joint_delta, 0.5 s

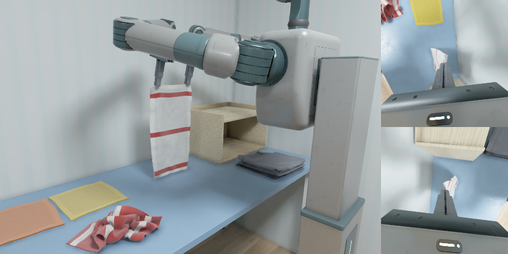R joints 105 27 -87 91 89 -93 -26, 698 -117 487, 25 0 -97, -97 0 -25, 3. L joints 103 23 -85 89 88 -95 -24, 696 87 488, 25 1 -97, 97 0 25, 2. Torso joints 865. Base. Camera -346 895 563, 69 -69 -22, -70 -71 1

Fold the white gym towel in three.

R484539486645509508606499 L480540491648515509606499 B500500500
